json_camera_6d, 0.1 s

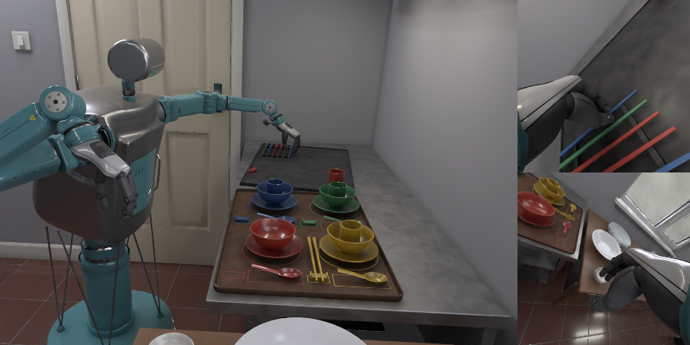R -289 69 820, -4 94 33, 87 19 -45, 48, tips 15 15 124, 21 78 126, 4 78 125. L 142 -92 1833, -3 94 34, -99 -8 15, 2, tips 15 -37 125, 21 -55 126, 4 -55 126. Base. Camera 553, 3 -94 -34
{"right": {"position": [-0.289, 0.069, 0.820], "rotation": [0.492, -0.274, 0.826, 0.870, 0.193, -0.454], "gripper": 0.048, "thumb": [0.015, 0.015, 0.124], "index": [0.021, 0.078, 0.126], "middle": [0.004, 0.078, 0.125]}, "left": {"position": [0.142, -0.092, 1.833], "rotation": [-0.165, 0.329, -0.930, -0.986, -0.083, 0.146], "gripper": 0.002, "thumb": [0.015, -0.037, 0.125], "index": [0.021, -0.055, 0.126], "middle": [0.004, -0.055, 0.126]}, "base": [0.000, 0.000, 0.000]}

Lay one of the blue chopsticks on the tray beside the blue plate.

{"right": {"position": [-0.289, 0.069, 0.820], "rotation": [0.492, -0.274, 0.826, 0.870, 0.193, -0.454], "gripper": 0.048, "thumb": [0.015, 0.015, 0.124], "index": [0.021, 0.078, 0.126], "middle": [0.004, 0.079, 0.125]}, "left": {"position": [0.141, -0.092, 1.833], "rotation": [-0.165, 0.329, -0.930, -0.986, -0.084, 0.145], "gripper": 0.000, "thumb": [0.016, -0.046, 0.121], "index": [0.020, -0.050, 0.123], "middle": [0.004, -0.053, 0.124]}, "base": [0.000, 0.000, 0.000]}
